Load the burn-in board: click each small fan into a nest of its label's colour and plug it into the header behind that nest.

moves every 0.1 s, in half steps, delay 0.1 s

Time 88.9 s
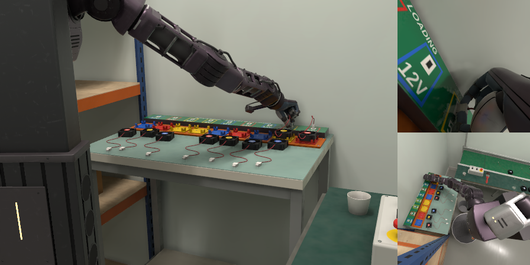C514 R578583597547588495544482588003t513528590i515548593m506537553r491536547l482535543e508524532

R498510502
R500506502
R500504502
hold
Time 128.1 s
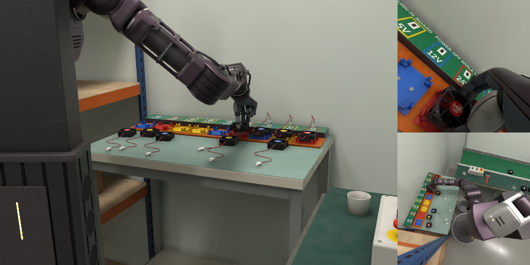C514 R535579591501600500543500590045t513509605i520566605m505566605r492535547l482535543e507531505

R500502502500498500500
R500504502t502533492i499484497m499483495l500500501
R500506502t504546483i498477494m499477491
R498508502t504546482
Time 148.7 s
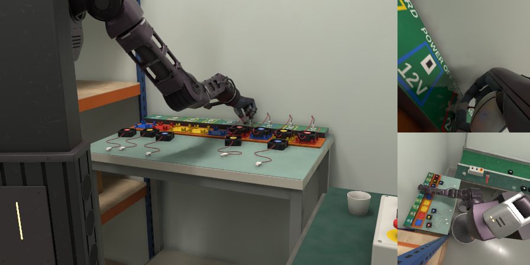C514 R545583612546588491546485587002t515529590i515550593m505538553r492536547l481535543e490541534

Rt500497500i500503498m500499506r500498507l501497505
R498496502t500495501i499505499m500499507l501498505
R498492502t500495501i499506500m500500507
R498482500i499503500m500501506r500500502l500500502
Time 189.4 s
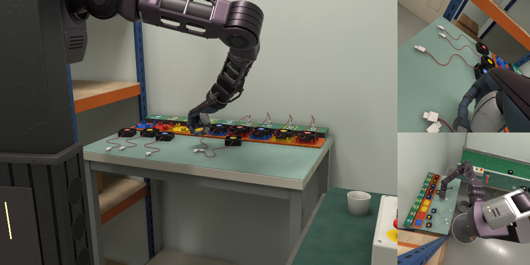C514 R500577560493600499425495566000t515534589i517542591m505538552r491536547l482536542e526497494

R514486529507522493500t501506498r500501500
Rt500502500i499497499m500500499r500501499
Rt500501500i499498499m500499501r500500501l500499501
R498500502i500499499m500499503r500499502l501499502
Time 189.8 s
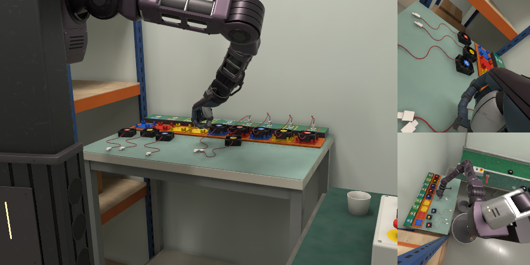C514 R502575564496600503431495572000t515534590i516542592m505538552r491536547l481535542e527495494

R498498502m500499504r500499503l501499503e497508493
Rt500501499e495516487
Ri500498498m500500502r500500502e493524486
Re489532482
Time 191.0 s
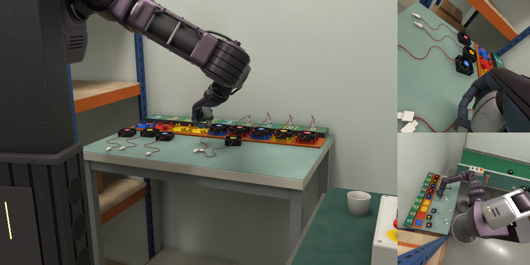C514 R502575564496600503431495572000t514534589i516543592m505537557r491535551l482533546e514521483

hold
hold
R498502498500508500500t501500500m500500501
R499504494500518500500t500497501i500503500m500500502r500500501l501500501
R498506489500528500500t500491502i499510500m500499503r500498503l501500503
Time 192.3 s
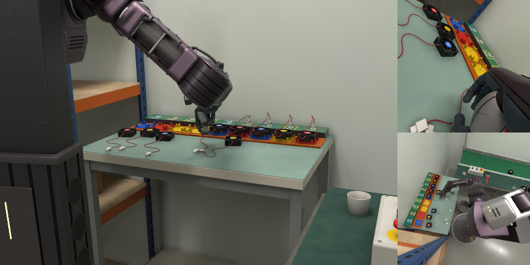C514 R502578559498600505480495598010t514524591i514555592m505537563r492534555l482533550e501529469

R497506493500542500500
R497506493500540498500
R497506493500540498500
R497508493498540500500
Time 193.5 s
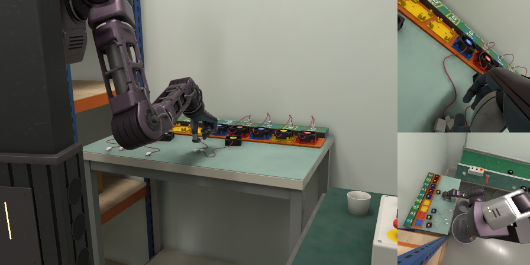C514 R502583554502600503562496579010t514524591i514555592m505537563r492534555l482533550e465550471

R498514491500530500500e492502500
R498520489500518500500e491500496
R500526490e492498490
R500520492e495496493
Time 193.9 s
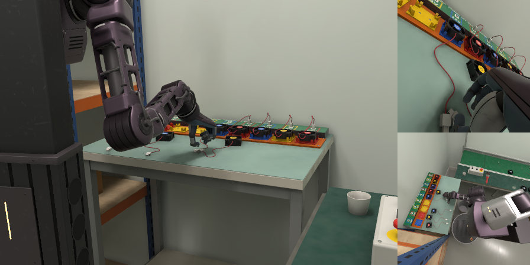C514 R502586552503600503575496567010t514524591i514555592m505537563r492534555l482533550e463550470

Re498498498
hold
hold
hold
hold
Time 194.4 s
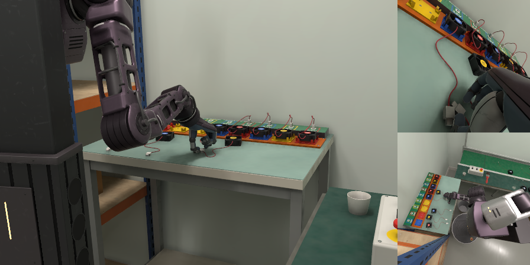C514 R502588551503600503574496567010t514524591i514555592m505537563r492534555l482533550e462550470

R499500504
hold
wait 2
R500502498
R501504496
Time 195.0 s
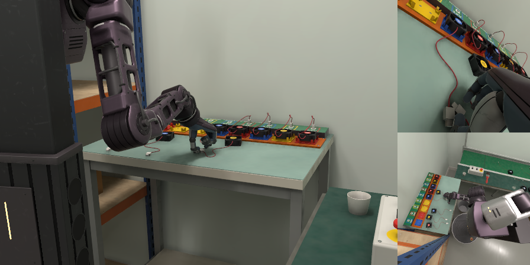C514 R502588551503600503574496567010t514524591i514555592m505537563r492534555l482533550e462550470

R499508496e506496493
R498512498e512496492
Re509496496
Rt500498502
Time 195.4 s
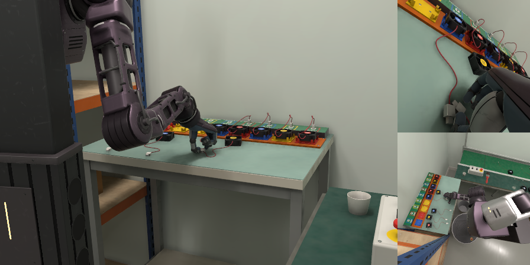C514 R503589550503600503574496567008t514525588i514555592m505537563r492534555l482533550e464549469

Rt501497503
hold
R498500502t500499500
Rt500503500i500498500
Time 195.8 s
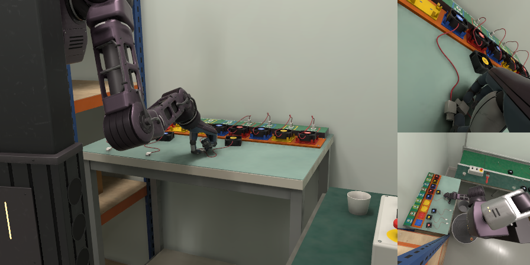C514 R503590551503600503574496567010t514523591i514555592m505537563r492534555l482533550e464549469

Rt500505499i501495500
hold
Ri500495500
Ri500495500
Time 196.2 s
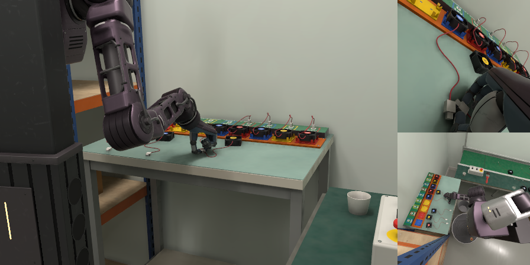C514 R503590551503600503574496567004t514527590i515551592m505537563r492534555l482533550e464549469

Rt500499500i500498499
Rt501502498i501497497m500500498r500500498l500500498
Rt501505497i501495496m500500497
Rr500500497l501500498
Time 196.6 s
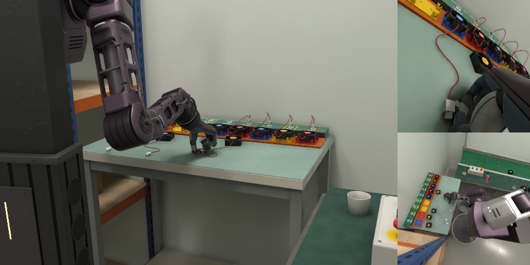C514 R503590551503600503574496567004t515527590i515549591m505537561r492534554l482533549e464549469

Rt501506498i501494498m500500497l501500498
Rr500500498
Rm500500497r500500498l500500498
Rt500507497r500500498l500500498
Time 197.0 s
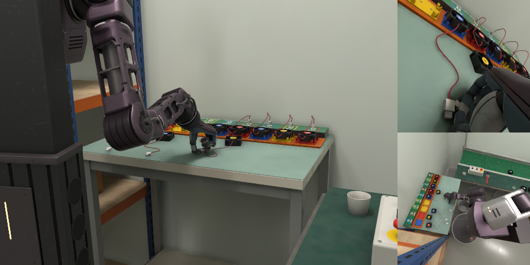C514 R503590551503600503574496567003t515527590i515549591m505537558r492533551l482533547e464549469

R500492498
R499484494m500500498r500500498l500501498
R500480492500492500500
R500482492500482500500
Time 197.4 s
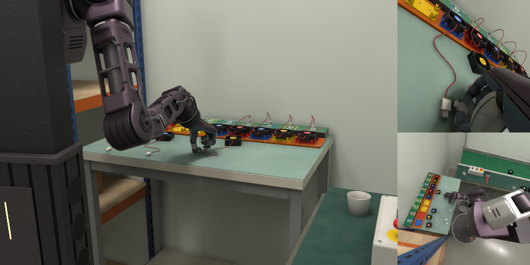C514 R503588549503600503573496568003t514527590i515549591m505537555r492533549l482534544e465548467

R500486490500472500500t501507497m500500498r500501499l500501499
R498488487500466500500
R498490487500462500500
R498492487500462500500
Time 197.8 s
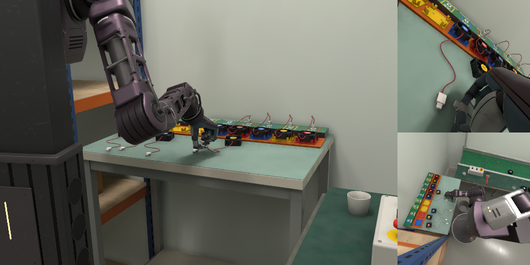C514 R503585547502600503556496583003t514527590i515549591m505537553r492534548l482535543e475541460

R498496487500462500500m500501499r500501499
R498498487500462500500
R498498487500462500500
R498498489500462500500
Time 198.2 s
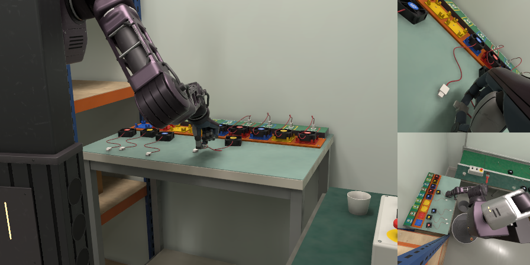C514 R503585544502600504533496594004t514527590i515549591m505538552r492535547l482535543e487530455

R500500490500460500500
R500500490500462500500r499501499l500500499
R502500488500462500500
R502500490500462500500
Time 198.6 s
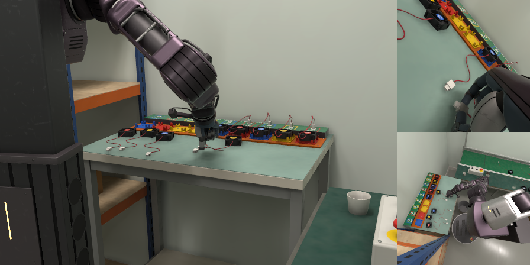C514 R503585542501600504506496600004t514527590i515549591m505538552r491536547l482535543e501516455

R504500491500462500500
R504500491498462500500
R502502490498464500500
R502502492498468500500e555436560
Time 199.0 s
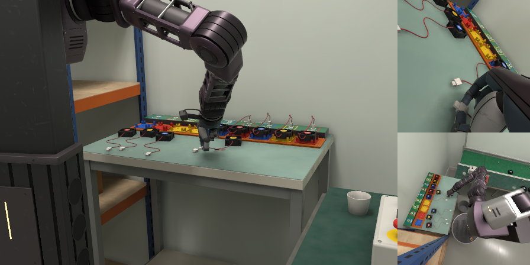C514 R504585539500600504479496598004t514527590i515549591m505538552r491536547l481535542e516500464

R503502495500472500500e528466534
R505502495500472500500e513488519
R506502493500468500500
R504502493500464500500
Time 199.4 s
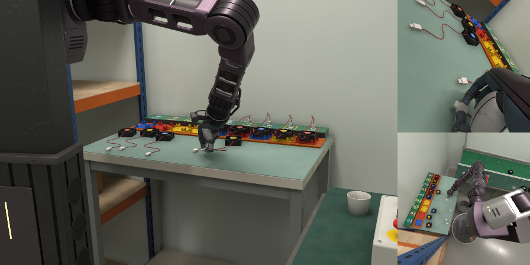C514 R506585538499600503460497592004t514527590i515549591m505538552r491536547l481535542e520496469

R501500494500462502500
R504500493500460500500
R506502493500460500500
R507504493500460500500
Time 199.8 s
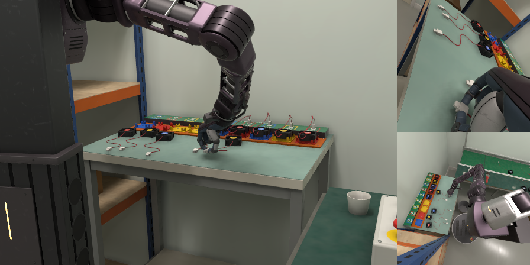C514 R507586536498600503437496578004t514527590i515549591m505538552r491536547l481535542e516503467

R507504493500462500500e506510520
R508506491500462500500
R508508491500462500500
R508510491500464500500
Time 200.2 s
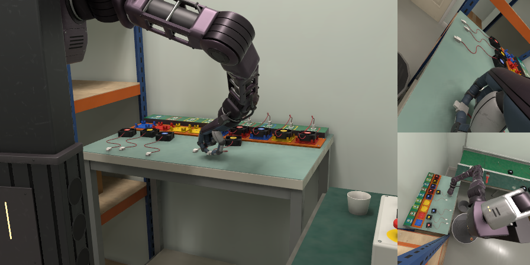C514 R509587534497600503419496558004t514527590i515549591m505538552r491536547l481535542e518505471

R507510493498468500500
R505512495498476500500
R502514498500486498500
R498512500
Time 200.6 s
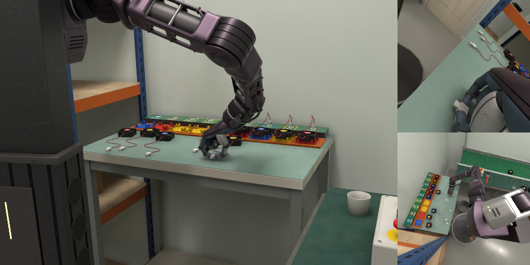C514 R510590533496600502410496543004t514527590i515549591m505538552r491536547l481535542e518508474

R498506500
hold
hold
Rt502507498
Rt501503499i500497499
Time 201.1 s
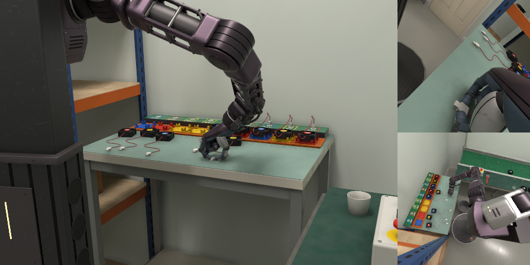C514 R510590533497600502410496543004t514527590i515549591m505538552r491536547l481535542e518508474

Rt500499500i500501500
Rt500497500i500502500
Rt500495501i500504500
Rt499493501i499508500m500499503r500499502l500499502
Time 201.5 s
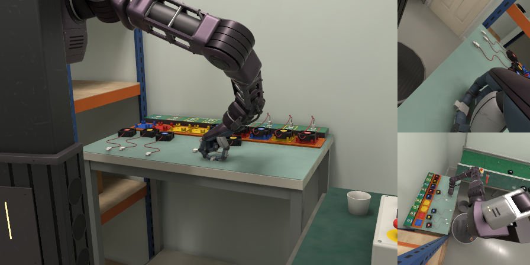C514 R510590533497600502410496543007t514525590i515551591m505538552r491536547l481535542e518508474

Rt500494501m500499506r500499503l500499503
Rt499495500i499504500m500498506r500499506l501499505
Rt500496500m500500505r500500504
Rm500500504r500500502l500500501
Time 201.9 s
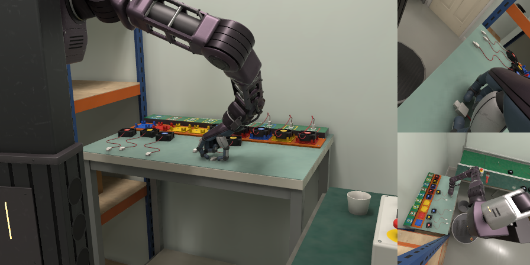C514 R510590533497600502410496543015t514519590i514557591m505536559r491535552l482533547e518508474

Rt500498501r500500502l500500501
R496490507t500500501i500499500m500500502r500499503l500499503
R493474517t500503500i500496499m500500499r500499502l501499502
R484464540496498501500t500507498i501493497m500500497r500500498l501500498e519478526
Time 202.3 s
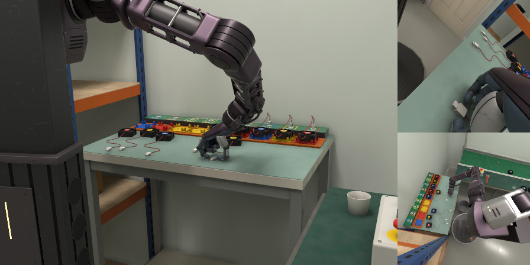C514 R510588534497600502410496543015t514519591i514556591m505536562r491534555l482533549e519507475

R472464568491498504500t501507498l501501498
R466474589486498507500t500500501i499504501m500500502r500500502l500500501
R463484594482496509500m500500502r500500502l500500501
R463492580486496507500t500497501i499505502l500500501
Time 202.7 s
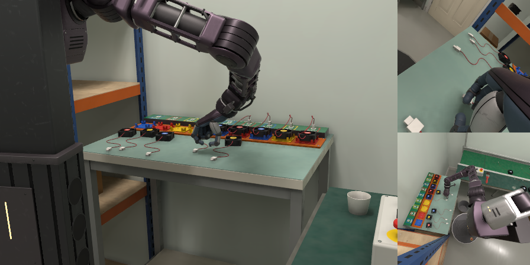C514 R503583549493599493409497541011t514523590i514556591m505536561r491534554l482533549e521511487

R469496563493498505500m500500501r500500501l500500501
R478498538498500502500
hold
R497500504
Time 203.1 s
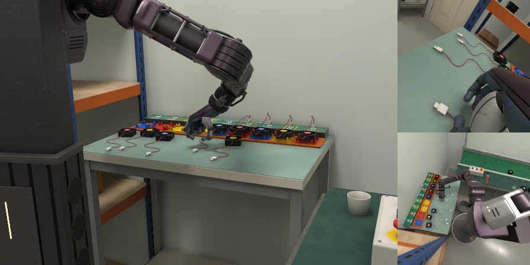C514 R499583558491599489409497541013t514521590i514557591m505536562r491534555l482533550e519518495

hold
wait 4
R498500498
hold
hold
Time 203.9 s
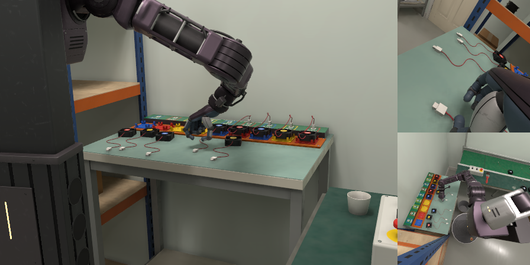C514 R499583557491599489409496541013t514521590i514557591m505536562r491534555l482533550e519517494

R496500499
R494508491500504500500
R491520482500506500500
R492530480500508500500
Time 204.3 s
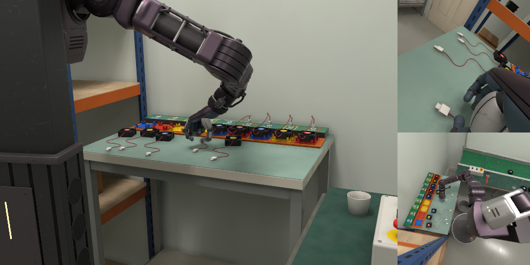C514 R498585556491599489410496543013t514521590i514557591m505536562r491534555l482533550e518517493

R493534484500506500500
R496528491500504500500
R496518497
R498508500
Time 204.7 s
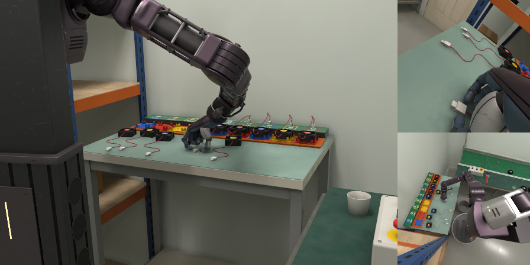C514 R498590553490599490411496545013t514521590i514557591m505536562r491534555l482533550e517520491

hold
hold
R498502502t500504501i500495500
R499502504
Ri500495500
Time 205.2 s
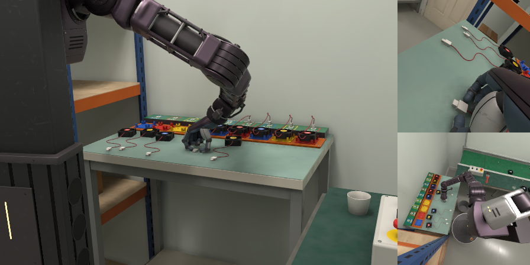C514 R498590553491599490411496545010t515523590i515554592m505536562r491534555l482533550e517520491

Rt500504500i501495500
Ri501495500
Rt499499500i500495500
Ri500495500
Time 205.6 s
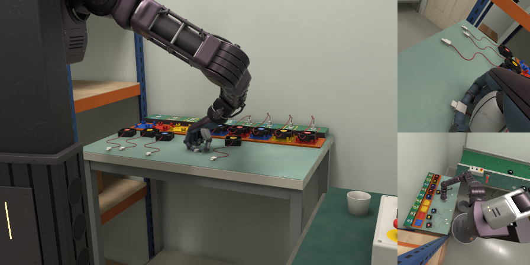C514 R498590554491599490411496545005t515524590i515549592m505536562r491534555l482533550e517520491

Rt499501500i500499499
Rt500505499i501497498m500500499r500500499l501500499
Rt500508497i501495496m500500497r500500497l501500498
R498492502t500508497
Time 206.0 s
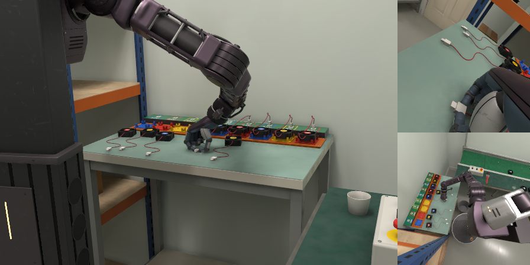C514 R498590554491599490411496545004t515526590i516547591m506536561r491534554l482533549e517520491

R497476504500502500500i501493496m500500497l501500498
R502456511502510498500m500500497r500500498l501500498
R507444518507520497500t500505499i501494498r500500498
R514444529511528494500t500503499i501496498m500500497r500500498l500500498
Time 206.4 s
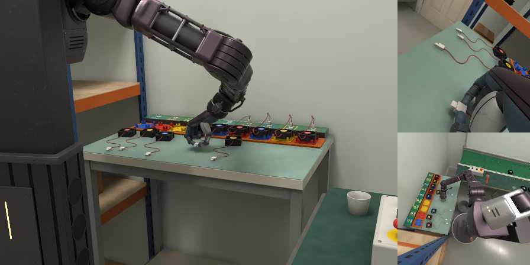C514 R499583556491599492414496551003t515526590i515548592m506536557r492534551l483533546e519515489

R521450539514534493500r500500498
R523464548514538491500m500501499r500501498l500501499
R523476549512538490500
R523486548512538490500
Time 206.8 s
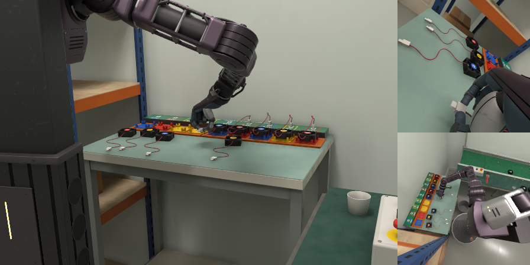C514 R503576565496600503429495570004t515526590i516548592m506537555r492534549l482534545e522509487

R523490546512538490500
R520494545511538488500r500501500
R519494547511538486500
R518496544509536486500
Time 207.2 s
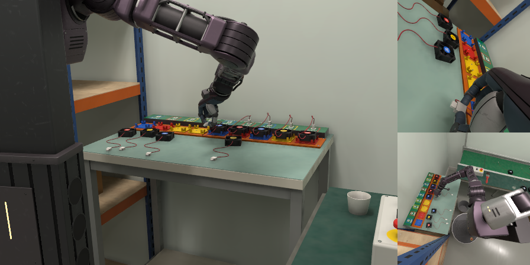C514 R508574574506599510450494586004t515526590i516548592m506537555r492535549l482534545e522509489

R518496544509536486500t501504499i501495498m500500499r500500499l500501499
R518498542507538485500t501505498i501494497r500501498
R520498545507540485500t500504498i500495497m500500498
R520500545507540483500t500505498l500500499
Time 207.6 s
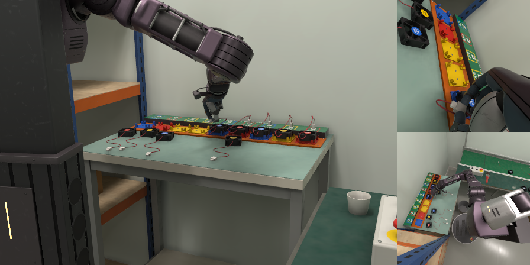C514 R513573583519597512473493596004t515526590i515548592m506537554r492536548l482535544e517519491

R520500545506538483500t500506498i501494497
R519502547504538482500t500507497i501493496
R521502547504538482500i502492496
R521504547502538482500
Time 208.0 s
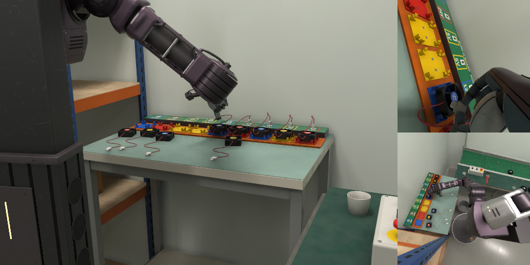C514 R517574592532594509498491600004t515526590i515548592m506537553r492536548l482535543e508533498

R521506549500538482500m500501499
R522506553499538484500
R523508556499538484500
R527510560497538483500
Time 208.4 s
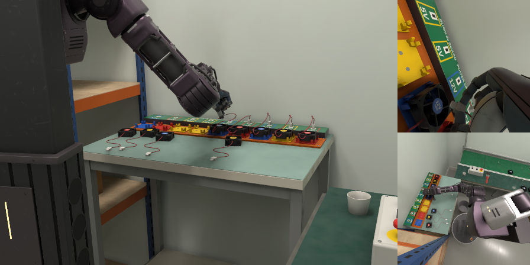C514 R523575602543590499524490597004t515526590i517547592m506538552r492536548l482535543e498541513

R526514562495536483500
R528518565495532483500
R528522563496526487500
R523520549498516491500t502508497r499500499
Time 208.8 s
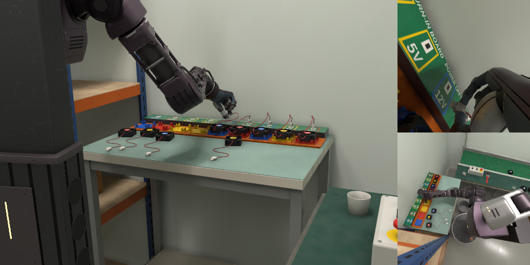C514 R529578615551585486544489589004t515526590i517547592m506538552r492536548l482535543e489540533

R516516534
R507510516
Rt501505498i500495497
Rt500503499i499497498m500500501
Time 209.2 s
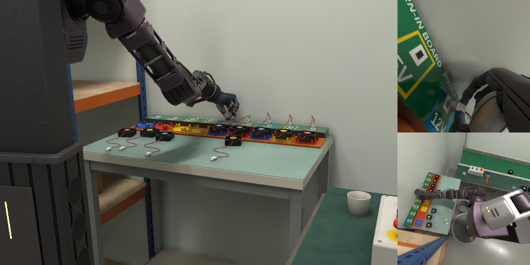C514 R531581619552584484546489588004t516526590i517547592m506538552r491536547l482535543e487538539

Rm500499502r500500501l500500501
hold
R500500500497500493500m500499502r500499502
R500500500491500482500
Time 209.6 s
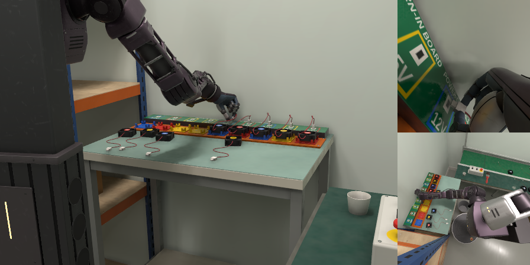C514 R531581619553583484546488588004t516526590i515548592m506537554r491536548l481535544e487538540

R498500500490500480500
R496502499
hold
R498502500
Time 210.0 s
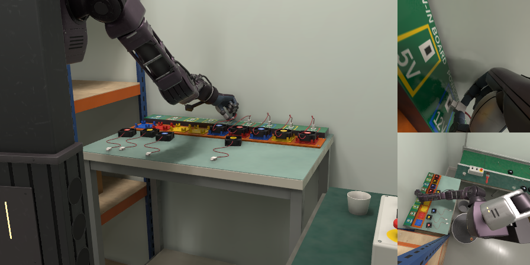C514 R531581619560578480545488589004t516526590i515548592m506537555r491535549l481535544e485538541

R498502500
R496502499
hold
R496500499
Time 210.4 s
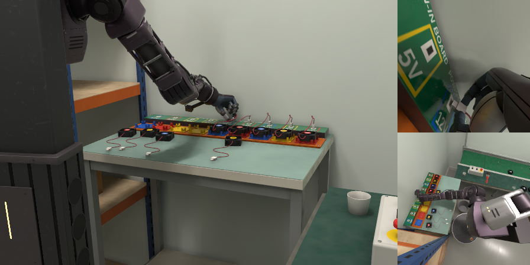C514 R531581619560578480545488589004t516526590i515548592m506537555r491535549l481535544e485538541

hold
hold
hold
R498498500498498500500
R500498498498496500500
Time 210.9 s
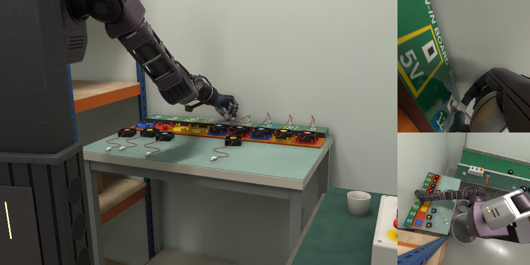C514 R531581619560578480545488589004t516526590i515548592m506537555r491535549l481535544e485538541

hold
R498500498
hold
R496502499
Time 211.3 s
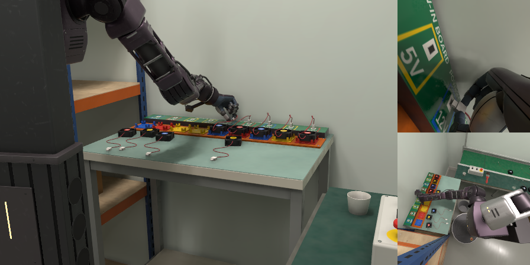C514 R531582619560577481543489590004t516526590i515548592m506537555r491535549l481535544e485538541

R496502499
hold
R496500501
Rt501504498i501495498
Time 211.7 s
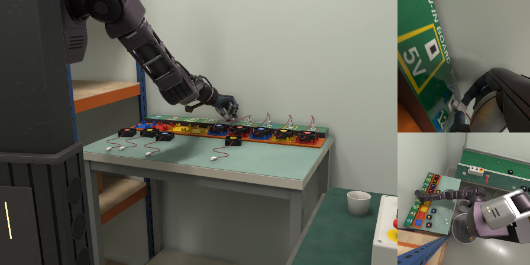C514 R531582619560577481543489589004t515526590i515548592m506537555r491535549l481535544e485538541

Rt501505497i501495497m500501499r500501499
Rt501506497i501494497m500501498l501500499
Rt501507497i501493496r500501498
hold
